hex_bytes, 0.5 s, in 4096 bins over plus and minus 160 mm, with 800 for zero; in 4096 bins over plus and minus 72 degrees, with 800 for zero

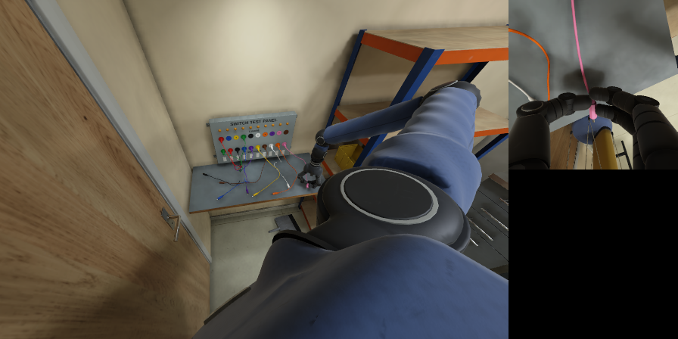R 348 878 692, -3 100 -6, 92 0 -40, 0, tips 0 -14 157, 15 3 158, -15 14 160. Base. Head -44 46. Camera 912, 0 73 69, 100 0 0

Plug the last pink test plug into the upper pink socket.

78B76A1FF84480EC65FFF8008337D58007C27E48007CB7E2800800800800800
